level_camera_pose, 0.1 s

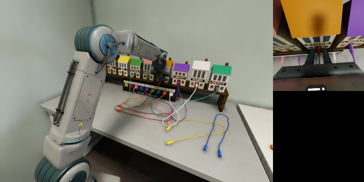R 172 271 766, 28 76 59, 90 0 -44, 24. Base. Camera 430, 0 43 90, 100 -1 0
R543568441528576559590500456024 B500500500

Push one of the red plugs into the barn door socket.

R542566440528576559591499458024
